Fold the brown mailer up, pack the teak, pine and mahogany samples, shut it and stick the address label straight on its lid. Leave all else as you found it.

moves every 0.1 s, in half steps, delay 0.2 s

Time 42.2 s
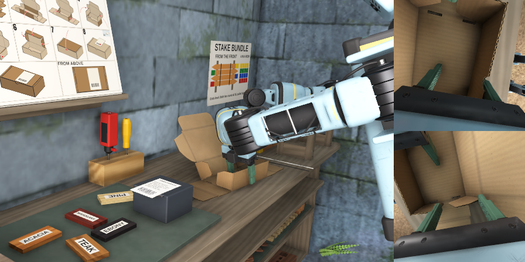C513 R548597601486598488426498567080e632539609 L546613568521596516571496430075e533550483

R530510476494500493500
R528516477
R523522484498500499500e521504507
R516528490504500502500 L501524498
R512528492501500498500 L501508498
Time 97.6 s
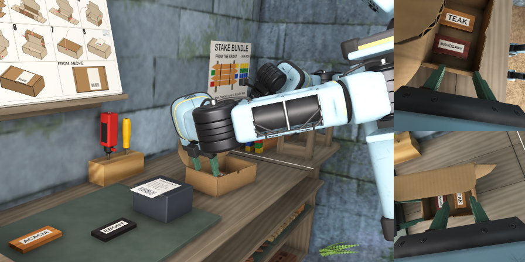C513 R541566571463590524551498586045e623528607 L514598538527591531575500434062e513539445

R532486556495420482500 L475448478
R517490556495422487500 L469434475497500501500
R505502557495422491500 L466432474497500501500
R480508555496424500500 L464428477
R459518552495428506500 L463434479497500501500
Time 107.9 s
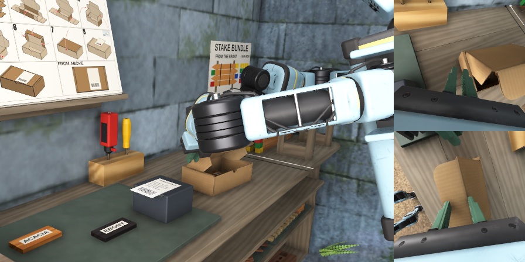C513 R531575554470595495428481567038e612528598 L500588535479575563593496536012e512532424

R506514496507502508500 L466514557487548501500
R506512496506502507500 L480518563488550503500
L518524583496560509500
R502504501 L554530599502566514500
L570534604506566516500e546526622
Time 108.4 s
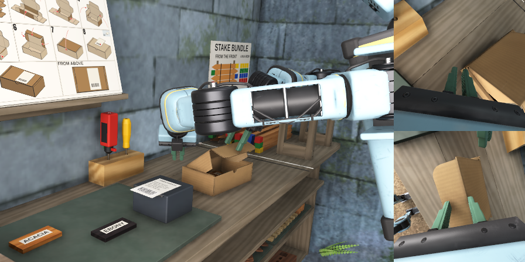C513 R532578552463593502431471567038e613529599 L491592552507584554599499488012e513533454

L568530597508562517500e556518619
L550524573507546514500
L534516546505530509500
L526514511502514505500
R499504502502500501500 L522512490
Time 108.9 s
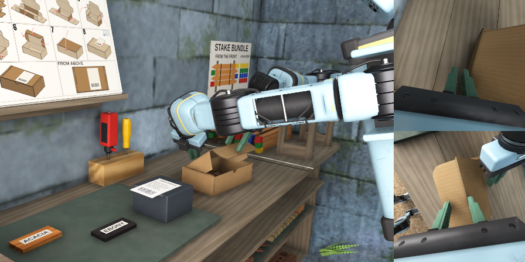C513 R532578552462593501431471567038e613530599 L507599576526583550579512440012e526538481

R495512506505500504500 L512508483
R489522510507502510500 L509504489
R486530516510504511500 L510504493
R483536519512504512500 L509504495497502497500
R479542521512504512500
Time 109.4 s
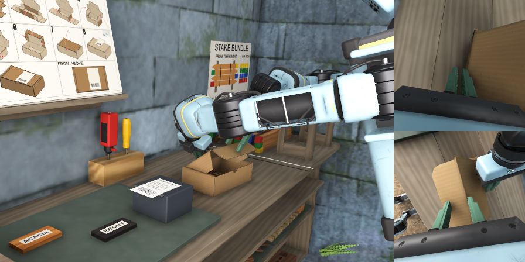C513 R532578552458591505433466566036e614530599 L510601575525583550577515438009e524539477

R479548523510502511500
R481552522510502511500 L512504492
R481552522508504510500
R484548521506504507500
R497528501499498502500
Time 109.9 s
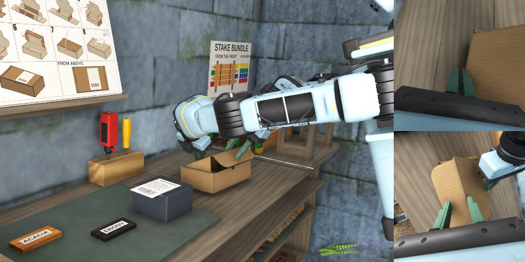C513 R532586553450585515438453563038e614536599 L510601575525583551576515437010e524540477

R504524500491498491500
R505520498485498484500e500496500
R500510500490498489500
hold
hold
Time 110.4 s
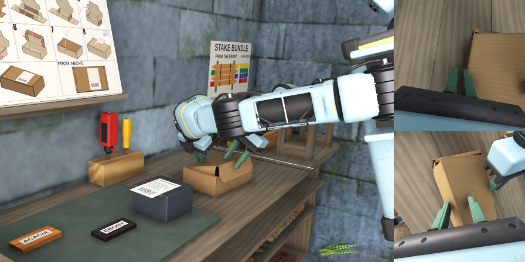C513 R532592553455589508435461565039e615536598 L511601575526583550576514437011e524539477

R496494505502496501500
R493486506503492503500
R492476507504494506500
R492470507
R489470510505500504500
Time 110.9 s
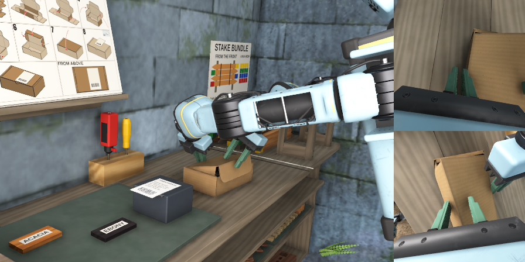C513 R532590553454589507433460562039e615535599 L511601575526583550577514437011e524539477

R487474514505500504500
R484488515504500506500
R484502515504502506500
R485510513504502506500
R488512512505502504500
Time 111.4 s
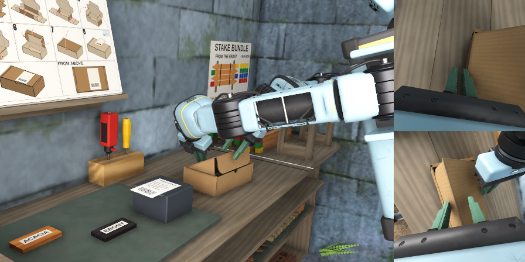C513 R529584555451587509434457561039e615533600 L511601575526583550577514437011e524539477

R491510511
R492504507503500503500
R495502506
hold
hold
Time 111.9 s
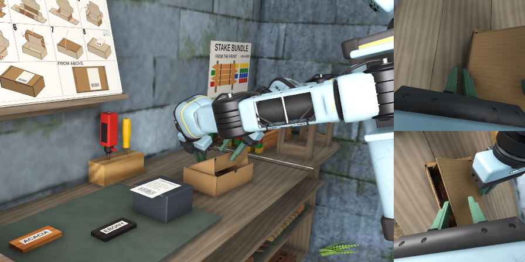C513 R528586556450586510434455560039e615534599 L511601575526583550577514437011e524539477

R498512504505502504500
R501522503506502507500
R503524499504502506500
R506522496501500503500
R510522493493500490500
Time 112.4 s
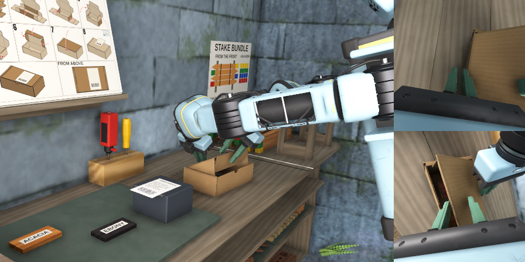C513 R528588556448585512436452560038e615535599 L511601575526583550576514437011e524539477

R510518492487498481500
R507508494488498483500
hold
hold
hold
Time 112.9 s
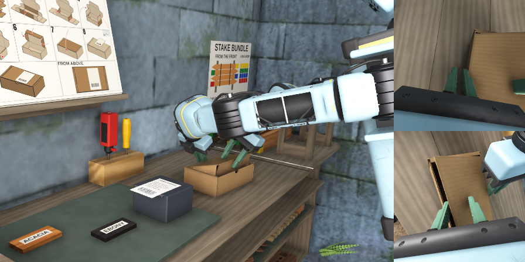C513 R530591555455589507432461561040e615536599 L511601575527583549576513437011e524539477

R506508492495500496510 L488500501500494500513
R510510487490498489500 L479500504500490500500
R509510489485496480500e493494497 L480496506500492500500
R507506494482496477500 L483490503500494500500
R507508494480496476500 L471486481498488499500
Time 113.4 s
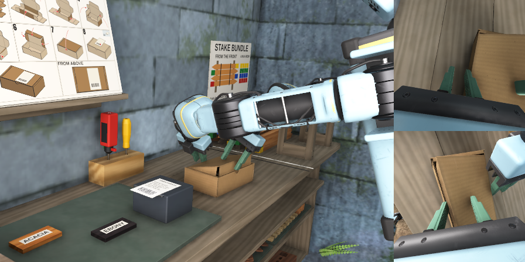C513 R531592554458591504430465562050e615537598 L509601575525583550579513440024e524539477

R507512494479498478500 L454486451494478499500
R504514495484498482500 L437486421492468499500e455478420
R502514496489498486500 L428484406492462499500e453470404
R502514496495498491500 L431484394491454496500e458470393
R501518498 L452488393493448492500e466472390
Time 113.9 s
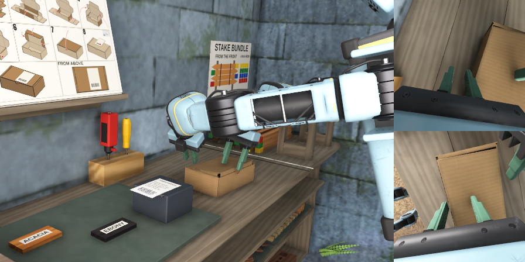C513 R532595553477596487423490563050e612537596 L497598563515585551589510456024e516534462

R501516498 L495492408496446489500
R501514498 L543500425499448487500e489490403
R501516498 L566506436502448486500e500516408
L573508436505448485500e511542413
L577508436505446485500e521560419
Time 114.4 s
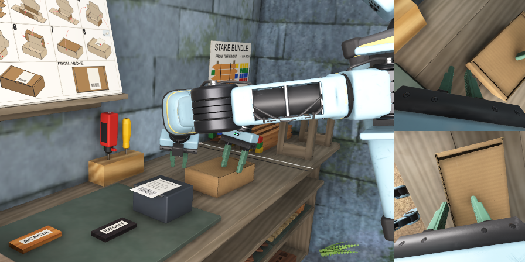C513 R532597553479597486423492563050e612538595 L493595540499587550600503498024e510530439

L584508430505440485500e531574426
L587508429505438485500e534564434
L570506442506448487500
L548504462504464491500
L524506480501482494500
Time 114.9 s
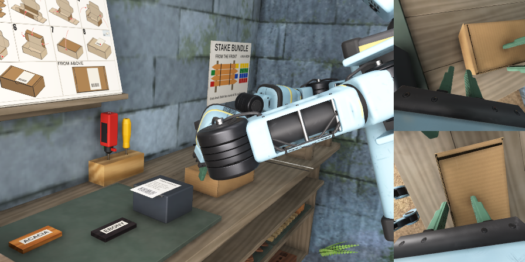C513 R532597553478597486423491563050e612538596 L515597522483585549587489548024e516545418

hold
hold
hold
hold
R490496508501492498482 L508506512496498500500
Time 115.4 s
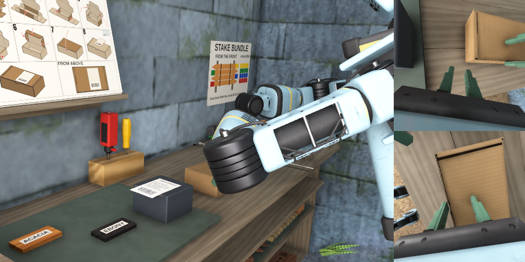C513 R532597553478597486423492563050e612537595 L522597516479585548577485562024e519547414

R478478521504480500500 L517510525493496501500
R459476537511452505500 L526514536490492502500
R449482545520426509500 L531516543488490501500
R445494550524416511500 L535518544487490501500
R443496549526414511500 L533516543487492501500
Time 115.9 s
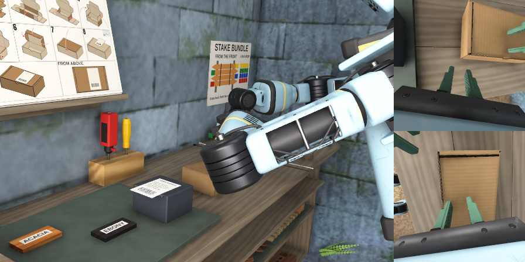C513 R525593560479597489407484533032e608534593 L527600523475588540574490567024e518552427

R445498550526416511500e471484472 L531516543488492501500e508516580
R446496548523418513500e472484470 L532516541488490501500e511512577
R454508539518422508500 L531516538488492501500
R467526525516426503500 L529514537488492501500
R478538514512432497500 L529516537488492501500
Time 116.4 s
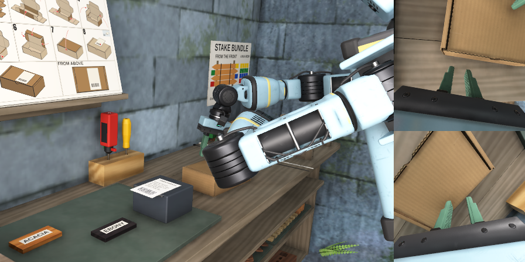C513 R510593572476597493413476457032e599531583 L536604535471592528568499573024e521557448

R489540504507446494500 L532516541488492501500
R501550498503466493500 L530516540488492501500
R506550496501484494500 L522514534491494500500
R506550496 L508510526496496500500
R510550493 L489504524498498499500
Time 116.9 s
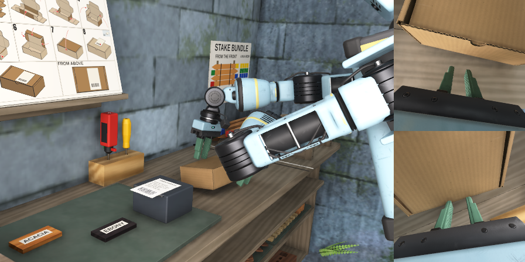C513 R507596574483598492438483424031e591531568 L544608544468593516563508577024e528559465

R517550488 L477500522
R518550489 L477498518
R516550494497504501500 L482498510500504500500
R517550501497518501500 L484500497500518500500e481486483
R525552507496534500500 L481500485500534500500
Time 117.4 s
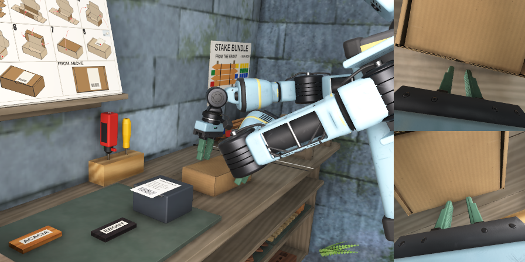C513 R510595572483598493437484424030e595531575 L541608548468594515563508577024e529559468

R537552510496550498500e535522549 L474498475500550500500
R551552514497564497500e538520552 L468498473500562500500
R560552512495576496500e542520552 L460498473500570500500
R568554504495580496500e543526546 L448496479502576501500
R569554492495582496500e540540533 L442496487503580503500
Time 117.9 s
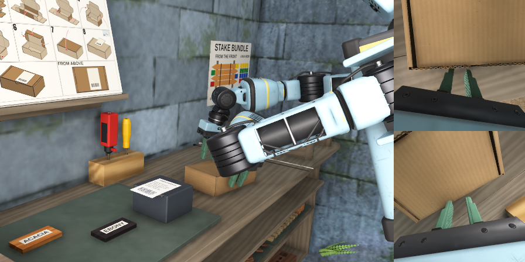C513 R516595575479598501410481461029e602531587 L535609541480594527592508539024e520553453

R570554481495582496500e533544524 L442496493503580503500e472452455
R568554471495578496500 L442496502504576502500e478456475
R563554463495572496500 L447494511505572502500e486468492
R556554459495566496500 L455494517505566502500
R548552456495558496500 L464494521505558502500
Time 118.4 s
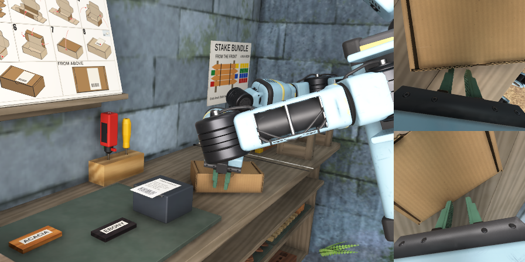C513 R528595575482598513405479525029e609533594 L524609536502594533597507476023e514544443

R540552459495544496500 L474494523506544501500
R529552465495528496500 L486494522506530501500
R525552478495514496500 L488494512504518502500
R527552493 L485494500
R529538500 L475470487
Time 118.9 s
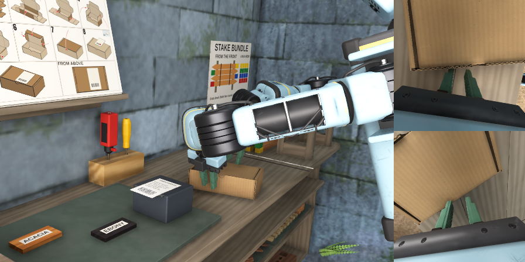C513 R536595570489598518424480561028e610536594 L516609537515594530578507438024e514541445

R530520502 L471438472
R522492501498500495500 L466408445505498509500e485448432
R511460496495500498500 L459398416506496520500e489438394
R495436482491500500500e494462504 L459410387510494535500e504444366
R489438466486500498500e486462496 L462438369513490550500e526460345
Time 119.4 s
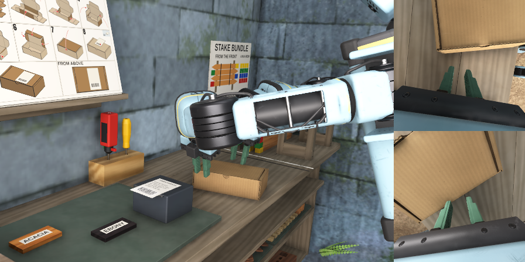C513 R539591570491599514423484562032e612535597 L507590526508594534578516439024e511532429

R483444455479500497500e483474490 L464462361516488558500e547472337
R480452452475500497500 L465482359518488558500e568480340
R480462456477500498500 L469494365517490556500e582480353
R487474470485500500500 L475500386514492548500
R493488481491500500500 L478506402511492540500
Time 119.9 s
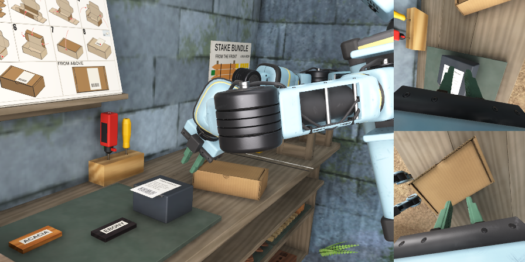C513 R535577560492600498423495564032e609529596 L498580493463581545566557451024e520525395

R494492489494500499500 L479506411510492537500
R497496492 L479506420509494535500
R500500496498500499500 L485506432508496530500
L491504456504498520500
hold
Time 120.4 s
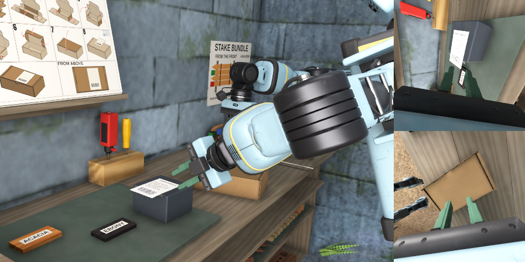C513 R534573555492599491423500564032e607528594 L492580466434556550542583463024e541517370

hold
hold
L498500499
hold
hold
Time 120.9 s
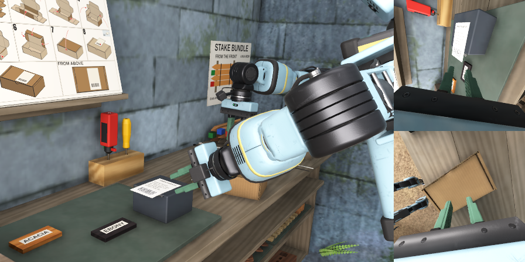C513 R534574555492599491423500564032e607528594 L492580464432553550539584463024e542516369

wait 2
L495508502506506505500
L487512505513514510500
L480516504517518512500
R500502500 L480518504518520515500
L482520505516520514500
